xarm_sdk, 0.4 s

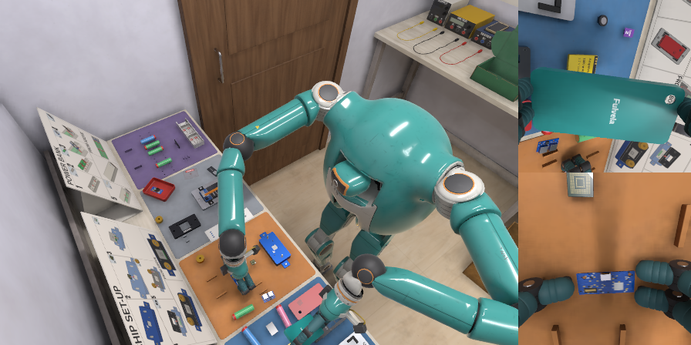R 552 -46 0, 1 1 -100, 1 100 1, 45, tips 0 -32 129, 12 31 130, -12 31 130. L 516 217 129, 61 -4 -79, 79 8 61, 120, tips 0 70 145, 12 -66 147, -12 -68 147. Base. Camera 736 304 1008, -39 -50 -78, -79 62 0
right.set_servo_cartesian([551.7, -46.1, -0.4, 179.1, 0.5, 179.6])
right.set_gripper_position(306)
right.move_thumb(0.0, -31.8, 129.3)
right.move_index(11.5, 30.9, 130.3)
right.move_middle(-11.5, 30.6, 130.3)
left.set_servo_cartesian([516.0, 216.6, 129.4, 142.3, 4.7, 92.5])
left.set_gripper_position(806)
left.move_thumb(0.0, 70.0, 144.6)
left.move_index(11.5, -65.7, 147.3)
left.move_middle(-11.5, -67.7, 146.8)
base.move(0.0, 0.0, 0.0)

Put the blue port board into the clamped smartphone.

right.set_servo_cartesian([552.3, -45.1, -2.9, 179.1, 0.5, 179.6])
right.set_gripper_position(264)
right.move_thumb(0.0, -25.0, 129.0)
right.move_index(11.5, 26.7, 130.1)
right.move_middle(-11.5, 26.6, 130.3)
left.set_servo_cartesian([516.1, 216.4, 129.4, 142.3, 4.7, 92.5])
left.set_gripper_position(704)
left.move_thumb(0.0, 58.0, 147.2)
left.move_index(11.5, -56.6, 149.3)
left.move_middle(-11.5, -58.9, 148.8)
